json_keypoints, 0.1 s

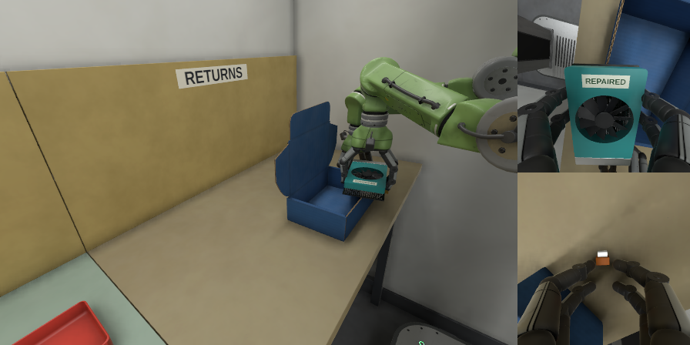R 455 -171 822, 0 0 -100, -56 -83 0, 24, tips 18 -19 147, 18 21 146, -18 21 147, -18 -20 147. L 366 -4 899, 0 0 -100, 98 21 0, 89, tips 18 54 147, 18 -51 147, -18 -51 146, -18 54 147. Base. Camera 196 630 1207, 60 -69 -41, -77 -63 -7
{"right": {"points": [454.9, -170.8, 941.9, 466.9, -152.9, 821.9, 442.6, -189.2, 822.0], "thumb": [18.1, -18.9, 147.0], "index": [18.4, 20.8, 146.3], "middle": [-18.4, 20.6, 146.6], "ring": [-18.4, -19.9, 147.0]}, "left": {"points": [366.3, -4.9, 1018.7, 419.6, 7.3, 898.8, 312.9, -16.2, 898.7], "thumb": [18.5, 54.1, 146.7], "index": [18.4, -51.1, 146.8], "middle": [-18.4, -51.1, 146.3], "ring": [-18.4, 54.0, 146.6]}, "base": [0.0, 0.0, 0.000]}

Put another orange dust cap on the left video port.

{"right": {"points": [454.4, -170.8, 935.2, 460.7, -162.1, 815.2, 448.8, -179.8, 815.2], "thumb": [18.1, -12.9, 147.0], "index": [18.4, 11.5, 146.3], "middle": [-18.4, 15.6, 146.6], "ring": [-18.4, -13.9, 147.0]}, "left": {"points": [366.1, -5.1, 1019.0, 412.4, 5.8, 899.2, 320.4, -14.4, 898.9], "thumb": [18.4, 20.5, 143.7], "index": [18.4, -2.6, 136.7], "middle": [-18.4, -1.6, 135.4], "ring": [-18.4, 3.5, 137.1]}, "base": [0.1, 0.0, 0.000]}
